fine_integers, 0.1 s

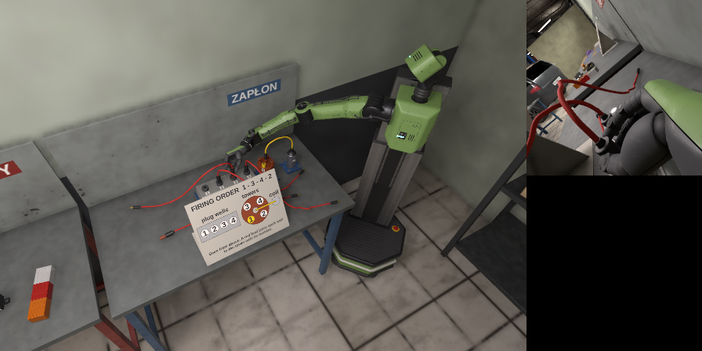R 446 -724 140, 88 38 -30, 38 -92 -4, 15, tips 16 32 124, 25 62 125, 6 62 124, -10 43 55. Base. Camera 1409 -131 1348, -61 -27 -75, -40 92 -1
44603,-72427,14009,-23017,-4287,-16771,1458,1643,3208,12395,2460,6154,12488,565,6177,12429,-988,4317,5546,0,0,0

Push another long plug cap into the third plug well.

44628,-72491,13424,-23019,-4244,-16764,39,1828,6708,10698,2076,4169,11591,520,4647,11697,-986,4321,5539,-1,-1,-6
